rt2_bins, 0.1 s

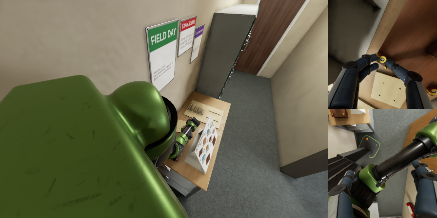R 236 -245 1627, 1 0 -100, 60 -80 1, 126, tips 0 -75 146, 12 74 147, -12 74 147. L 485 472 880, 17 -13 -98, -82 53 -21, 14, tips 0 15 146, 12 -16 147, -12 -15 146. Base. Head 66 46. Camera 67 74 1827, 28 64 -72, 91 -41 0

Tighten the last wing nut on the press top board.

0 128 128 128 128 128 128 0 128 128 128 128 128 128 128 128 128 128 128 128 129 128 117 233 128 128 128 128 128 128 128 128 128 128 128 128 128 128
